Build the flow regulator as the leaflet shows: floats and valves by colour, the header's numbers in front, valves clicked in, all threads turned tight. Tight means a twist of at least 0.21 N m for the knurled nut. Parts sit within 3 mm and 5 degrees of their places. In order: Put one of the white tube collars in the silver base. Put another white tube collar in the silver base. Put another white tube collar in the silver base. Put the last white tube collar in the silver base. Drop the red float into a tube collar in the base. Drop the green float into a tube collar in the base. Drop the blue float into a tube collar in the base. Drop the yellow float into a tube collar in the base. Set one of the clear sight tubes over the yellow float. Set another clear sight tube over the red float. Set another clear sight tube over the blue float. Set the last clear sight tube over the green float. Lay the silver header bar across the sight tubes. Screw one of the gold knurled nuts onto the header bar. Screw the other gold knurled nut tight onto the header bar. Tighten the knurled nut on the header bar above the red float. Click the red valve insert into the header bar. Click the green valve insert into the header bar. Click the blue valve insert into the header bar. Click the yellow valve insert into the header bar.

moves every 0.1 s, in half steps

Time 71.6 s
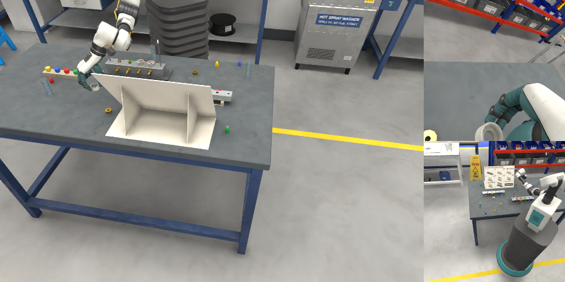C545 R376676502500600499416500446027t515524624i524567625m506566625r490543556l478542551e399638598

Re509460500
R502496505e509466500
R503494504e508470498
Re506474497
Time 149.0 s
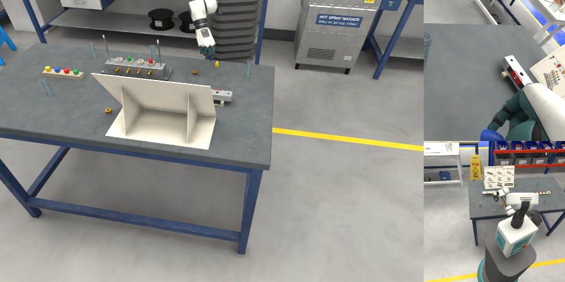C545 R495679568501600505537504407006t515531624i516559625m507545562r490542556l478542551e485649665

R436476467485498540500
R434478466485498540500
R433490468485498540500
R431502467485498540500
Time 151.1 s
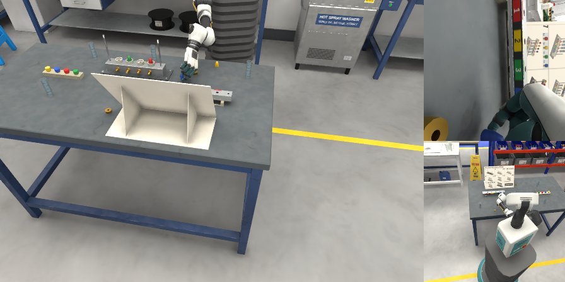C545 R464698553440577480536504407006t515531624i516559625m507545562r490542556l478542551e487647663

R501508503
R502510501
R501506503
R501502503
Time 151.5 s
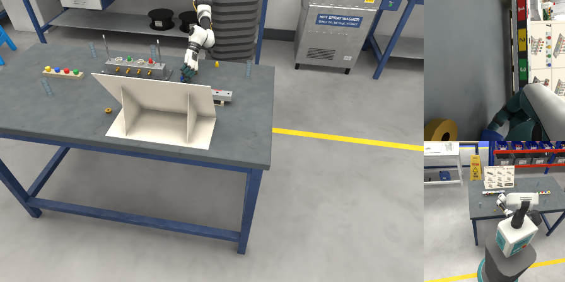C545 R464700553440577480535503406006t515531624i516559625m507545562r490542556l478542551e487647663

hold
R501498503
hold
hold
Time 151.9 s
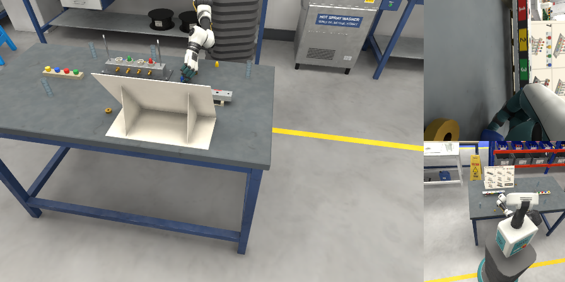C545 R464700553440577480535503406006t515531624i516559625m507545562r490542556l478542551e487647663

Rt501507498i501493498
Rt501500500i500499500
Rt500498500i500502500
Rt500496500i500504500
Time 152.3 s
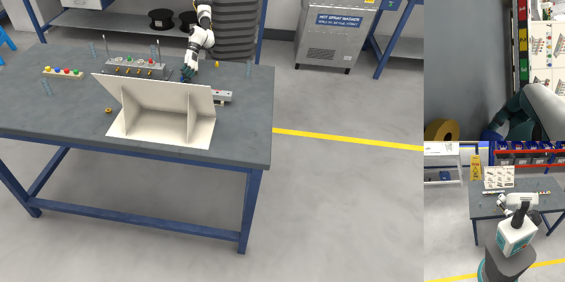C545 R464701553440577480535503406008t515530624i515561626m507545562r490542556l478542551e487647663

Rt500493500i500509500m500500502r500499502l500499501
Rt500493500i499509500m500499507r500497503l500498504
Rt500497500m500499505r500499506l500499503
Rm499500506r500499504l501498503
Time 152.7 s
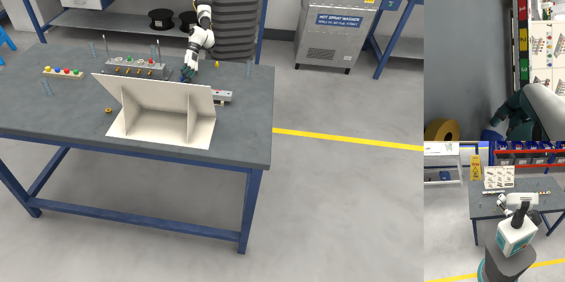C545 R464701553440577480535503406019t515523624i515570625m507544567r490540559l478540554e487647663

R505492503i500499500m499500502r500500503l501499504
R509486505i500499500m500500502r500500502l501499504
R517478507m500500502r500500502l500501503
R525468509r500500502l500500502
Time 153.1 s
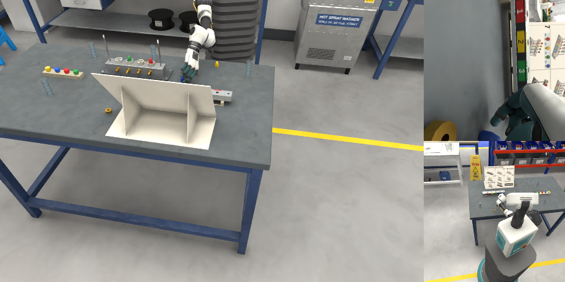C545 R465699554440577480535503407018t515524624i515570625m506544570r490540563l479539558e487648664

R532460513m500500502r500500502
R534454514m500500502r500500502
R528462511m500500502
R517478507m500500502
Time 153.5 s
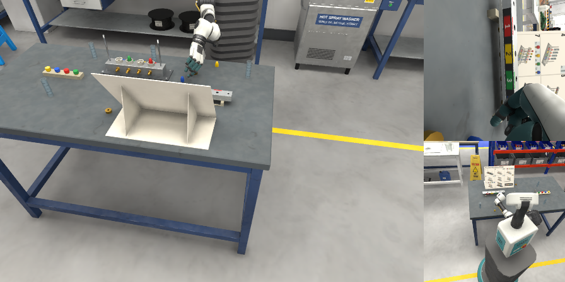C545 R471691556440577480535503407018t515524624i515570625m506544572r490540566l478539560e490650666

Rm500500502
hold
hold
Rt500499500i500501500m500500501
Rt500492502i501510502m499501512
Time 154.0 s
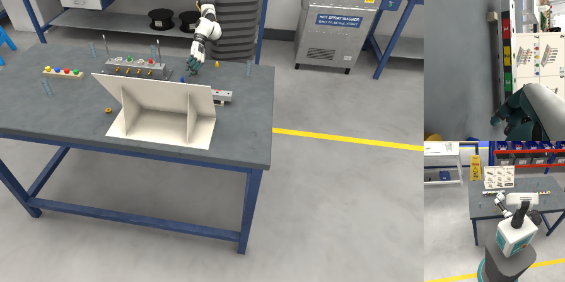C545 R471691556440577480535503407019t515523624i515571626m506543575r490540566l478539560e491650666

Rt500479502i503522502m498513534
Rt500470500i506529499m498542547
Rt500473497i504523497m500554537
Ri506514497m502548516
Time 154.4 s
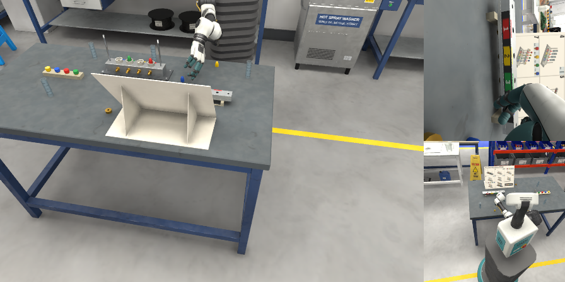C545 R471691556440577480535503406088t515492624i520602625m505588625r490540566l478539560e491650666

Rt500493498m502527502
hold
hold
hold
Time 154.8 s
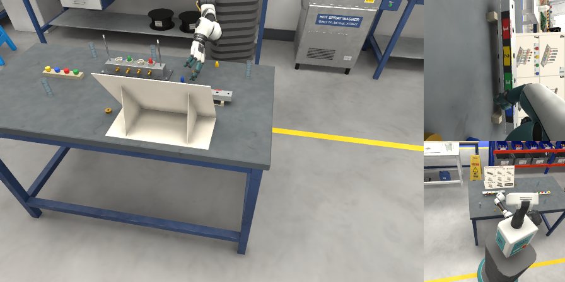C545 R471691556440577480535503406096t515488623i524606624m506606625r490540566l478539560e491650666

R498482499503502495500t500516501i500488501m500488500
R493468496505506487500
R487458491505510478500t500514501i500488500m500488500
R484462487507512470500t500512500i500490500m500488500
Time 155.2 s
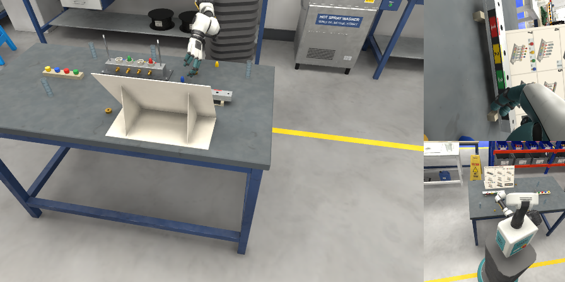C545 R470686555448584485531503405073t515504625i524592625m506593625r490540566l478539560e489648664

R476472485508514465500t500513500i500488500m500488500
R471484486508514464500t500513500i500488500m500488500
R469504494508514465500t500511500i500489500m500488500
R470520502507512467500t500509500i500488500m500488500
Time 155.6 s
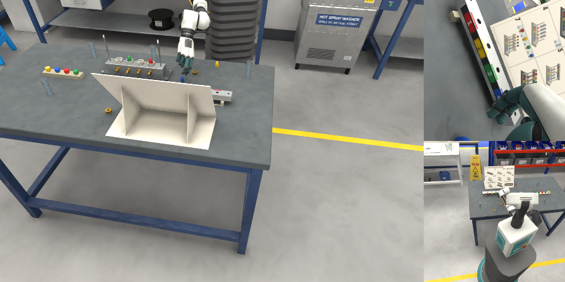C545 R465686552468595494523501403042t515519625i524577626m506577625r490540566l478539560e482643658

R479530505504510472500t500509500i500488500m500488500
R489532503502508480500t500500499i500498500m500499500
R498520504t501506499i500496499m500496499r500500499l501501499
R501506503499502497500t500503500i500496500m500496500r500500501l501500500
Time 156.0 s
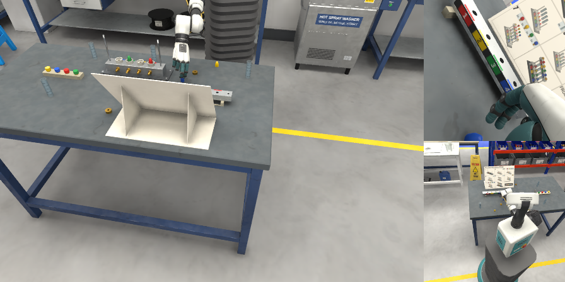C545 R463692553479598496518500402029t515525624i524569625m506570625r490540565l479539559e478641657

Rt500503500
Rt500499500i500500501m500499500r500500501
Rt500506499i500497499m500497499r500500499l500500499
R503502504t500502499i500498499m500498499r500500499l500501500
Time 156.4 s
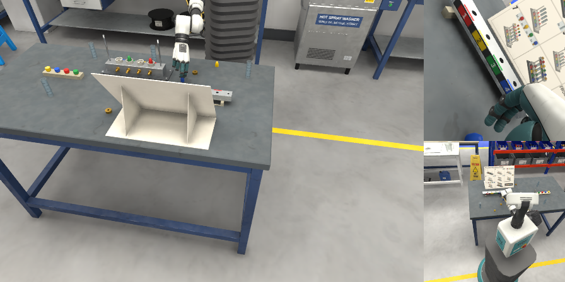C545 R463692553479598496518500402024t515527624i524566626m506566625r490540566l479539559e478641657

R503514504t500506499i500495499m500496499r500500498l500501499
R503524506t500498501i500501501m500501501r500500501l500500501
R503526504r500500501
R503522504
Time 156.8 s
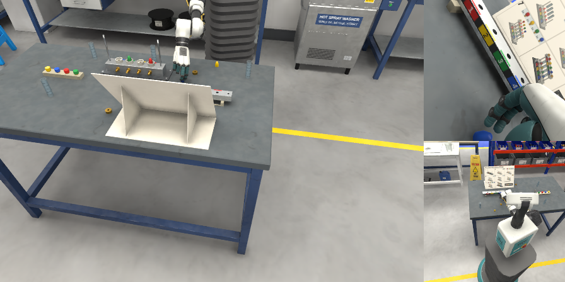C545 R463697553479598496518500402021t515529624i524565626m506565625r490540566l479539560e478641657

R504512502i500501500
R503504504
R501500503
hold
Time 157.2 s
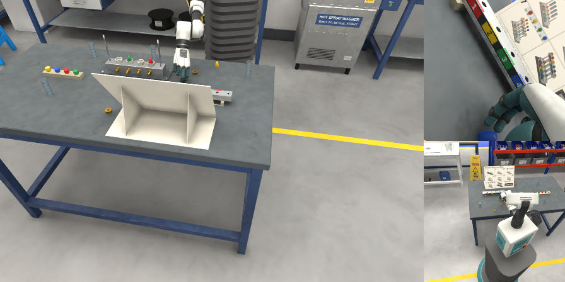C545 R463699553479598496518500402022t515528624i524565626m506565626r490540566l479539560e479641657

hold
Rt500506500i500494500m500494500
hold
Ri500493500m500494500
Rt500501500i500497500m500494500
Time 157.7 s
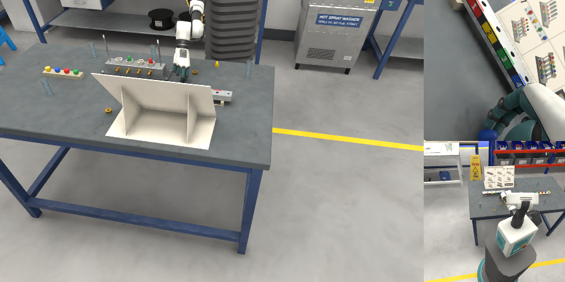C545 R463698553479598496518500402014t515532625i524561626m506560626r490540566l479539560e479641657

Ri500499499m500494499
Rt500506498i499496498m500498498l500500499
Rt501512497i499495498m500498498r500500497l500500498
Rl501500497
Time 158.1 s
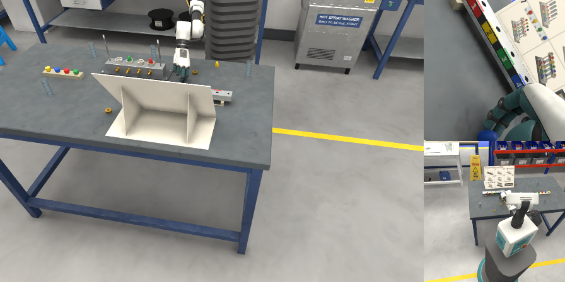C545 R463698553479598496518500402012t515532625i524559625m506558625r490540566l479539559e479641657

R503492504t501510497r500500497
R503484504m500496498r500500497l501501497
R501472503r500500497
R502460501
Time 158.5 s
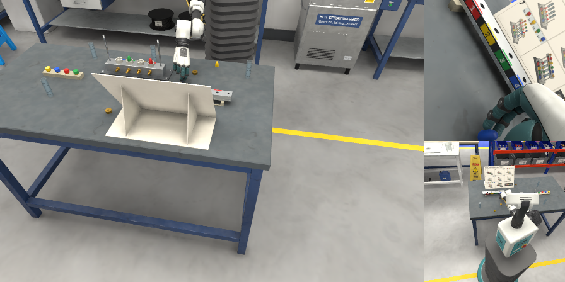C545 R463696553479598496518500402011t515533624i524559626m506559625r490540561l479540556e478642657

R502462501501500498500i499494499r500500497l500500498
hold
R501490503
Rr500501498l500501498
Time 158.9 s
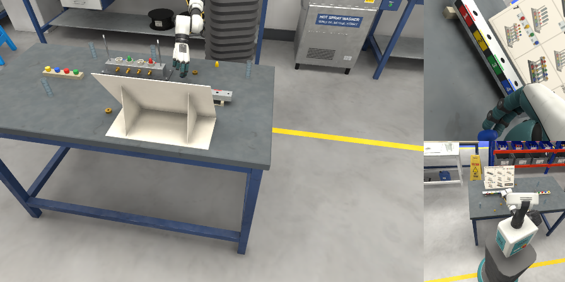C545 R463692553480598497518500402011t515533624i524559626m506558625r490540559l479540554e478641657

hold
R499494502
R491484500t502510498r499501499l500501499
R478468495498502499500t502510497
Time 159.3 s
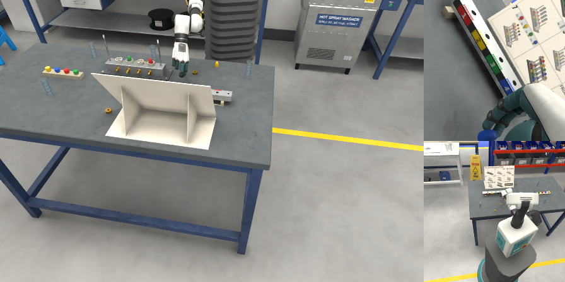C545 R462691553480598497518500402011t515533624i524559626m506558625r490541557l478541552e477641657

R453450490498506499500r500501499
R432438488498508499500i498494497r500501499
R415434488498510499500t502510497r500502499
R406438492498510499500
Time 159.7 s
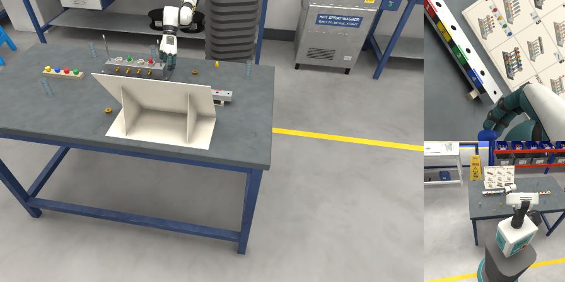C545 R450681550480598497513499401011t515533624i524559626m506558625r490542556l478542551e470637654

R401444498499510497500t502511497i499493498
R396450502499510497500
R394458510498510499500
R394468519498510499500m499496498
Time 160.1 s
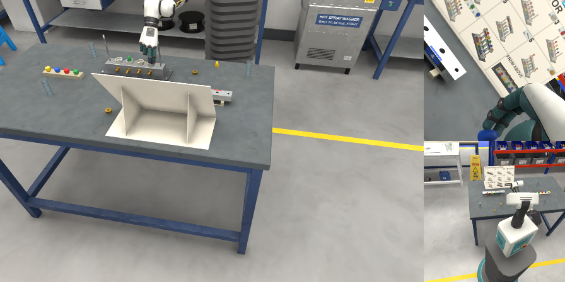C545 R427671551482598497506498400010t515533624i524559626m506558625r490543556l478542551e460629651

R394478531498510499500t502512497
R393488537496512498500
R397500546496510498500
R402508554496508498500
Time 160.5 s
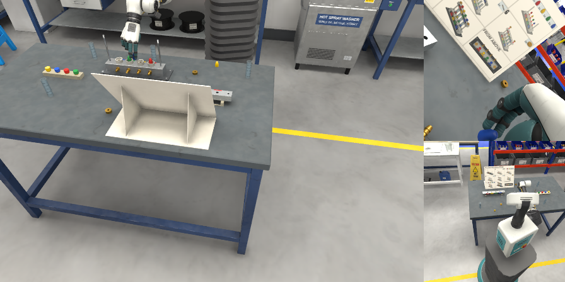C545 R408670556483598497499497400010t515534624i524559626m506558625r490543556l478542551e448626655

R406516563498508499500
R409522566498508499500
R420526568498506499500
R430528566498506499500
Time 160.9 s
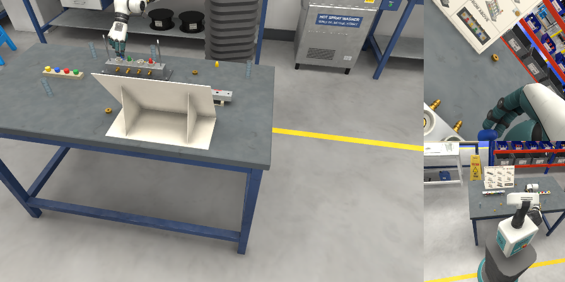C545 R388676570484599497494496400010t515534625i524559626m505558625r490543556l478542551e436627665

R447524555
R466518541
R486508522
hold
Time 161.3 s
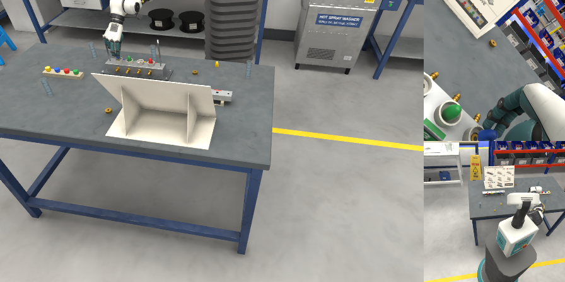C545 R382680577484599496493495400010t515534625i524559626m505558625r490543556l478542551e431627672

hold
hold
hold
hold
R504496505
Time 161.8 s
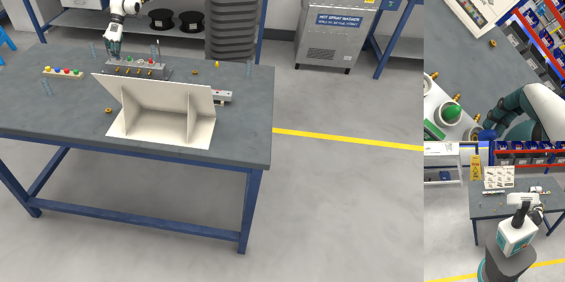C545 R382680577484599497493495400010t515534625i524559626m505558625r490543556l478542551e431627672

Rt501512496i498492497m501497499
hold
R503494504
hold
hold
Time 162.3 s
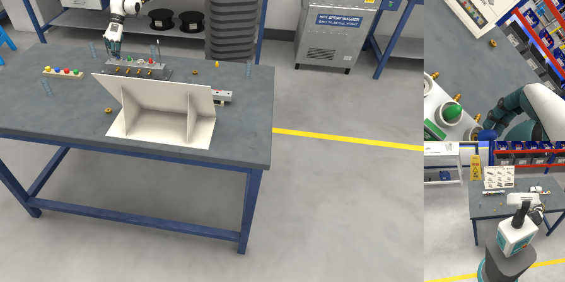C545 R382680577484599497493495400010t515534624i524559626m507558625r490543556l478542551e430627672

R505498503503502504500
R505500503504502505500
R506500501504502505500
R504502502503502504500
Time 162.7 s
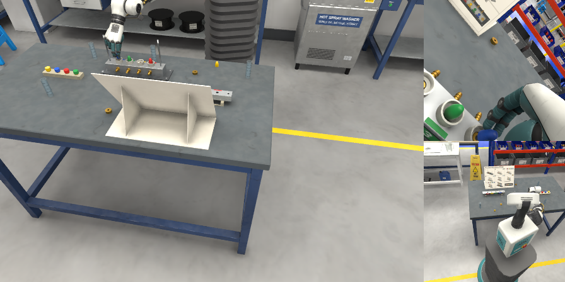C545 R382680577482598499492497400010t515534624i524559626m507558625r490543556l478542551e432628671

R504506502501500503500
R503510504501500503500
R503508504
R503506504
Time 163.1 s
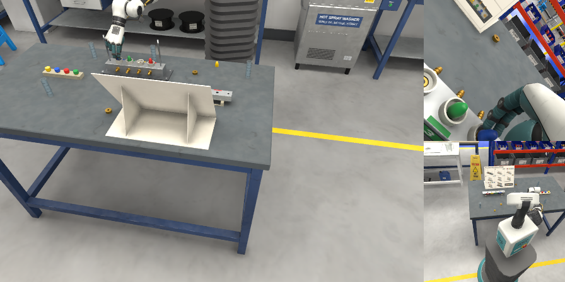C545 R382683577480598500491498400010t515534624i524559626m507558625r490543556l478542551e433628670

hold
hold
hold
Rt501506498i499496499m500498499
Rt501500500i500499500m500499500
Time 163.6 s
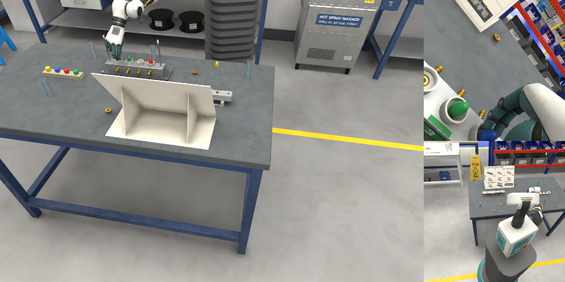C545 R382683577480598500491498400011t514533624i524559626m507558625r490543556l478542551e433628670

Rt500498500i500502500m500502500
Rt500496500i500505500m500505500
Ri500506500m500506500
Rm500504500
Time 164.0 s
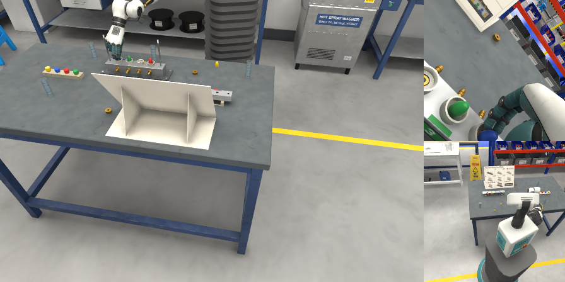C545 R382683577480598500491498400018t514529624i523561625m507563625r490543556l478542551e433628670

hold
Ri501505501
R504486502i501505501
R504468502i501506501
R505456503i500503500r500499502l500499501
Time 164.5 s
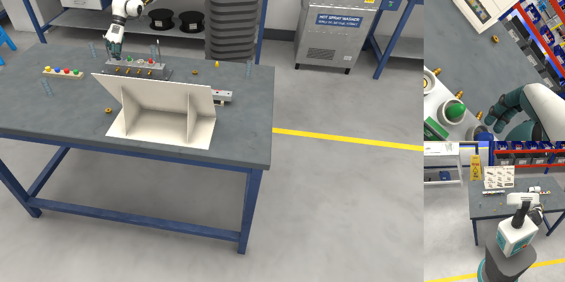C545 R382681577480598500491498400022t514529624i524566626m507564625r490543556l478542551e433628671

R507460504i500499500r500497503l500498503
R520470509500498500500m500501500r500498506l501497504
R544476515499494497500l501499505
R574476522499492497500r500500503
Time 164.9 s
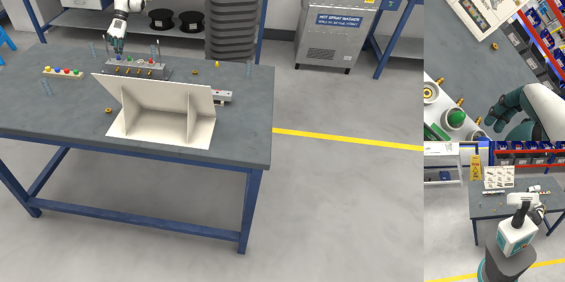C545 R386676578480598499493498400022t514528624i524566626m507565625r490541561l479539556e429628676

R596474529500488496500r500500502l500500503
R612476534500486496500r500500502
R616478534501484494500r500500502l500500502
R617482532501482494500r500500502
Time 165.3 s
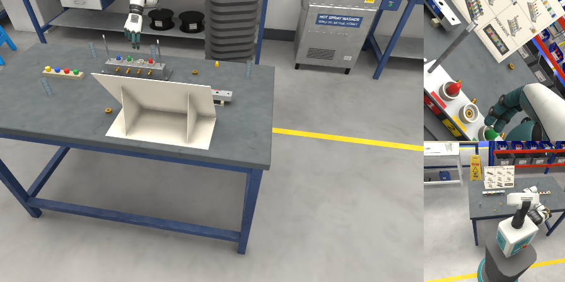C545 R406671583483598497502498400022t514528624i524566626m507565625r490541564l478539559e423630688

R616484529502480492500r500500502
R617488528502478492500
R619494524502476492500
R619500520504476493500
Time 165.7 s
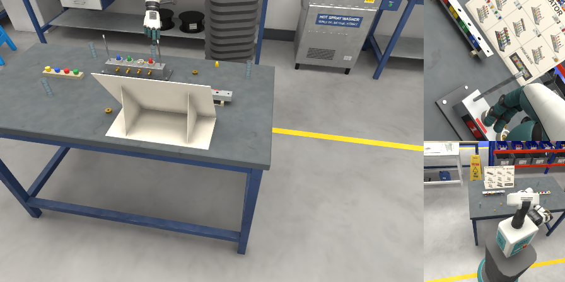C545 R429670589487599496516498401022t514528624i524566626m507565625r490541566l478539559e423632693

R618508517504476493500
R619512512503476495500
R617520507501474494500
R616524504503474495500
